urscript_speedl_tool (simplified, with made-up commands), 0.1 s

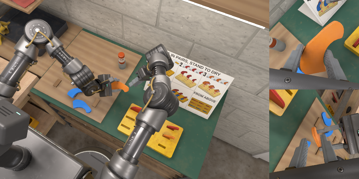R 3 900 475, -67 72 -19, -62 -68 -38, 28. L -86 951 495, 59 70 39, 10 42 -90, 45. Base. Camera 1116, 1 90 44, 100 -1 0

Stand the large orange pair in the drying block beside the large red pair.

right: speedl(in_tool([0.000, 0.000, 0.000, 0.00, 0.00, 0.00]), a=5)
right: rq_move(191)
left: speedl(in_tool([0.036, 0.013, 0.008, -0.02, 0.10, 0.15]), a=5)
left: rq_move(162)
set_base([0.000, 0.000, 0.00])
